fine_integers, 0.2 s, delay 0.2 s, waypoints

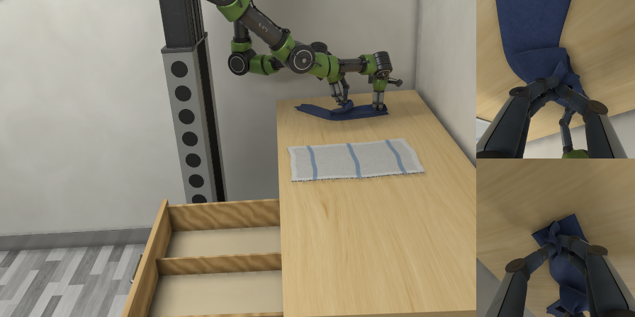R 603 167 810, -5 19 -98, -15 -97 -19, 0, tips 0 -6 145, 12 9 146, -12 9 146. L 466 159 843, 28 -5 -96, 51 86 10, 0, tips 0 8 145, 12 -4 146, -12 -4 147. Base. Camera 455 -1902 1597, -19 88 -43, 98 17 -10
60295,16682,80960,-29409,2166,913,0,0,-610,14501,1151,885,14611,-1151,910,14608,46649,15882,84306,7740,27529,432,0,0,834,14506,1152,-364,14649,-1151,-415,14655,0,0,0

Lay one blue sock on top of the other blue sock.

60309,16758,80941,-29484,2161,905,41,0,1009,13623,1152,-453,14052,-1152,-305,14092,48967,14624,81216,7529,27095,342,0,0,-825,13685,1152,974,14010,-1152,858,14043,-4,5,0
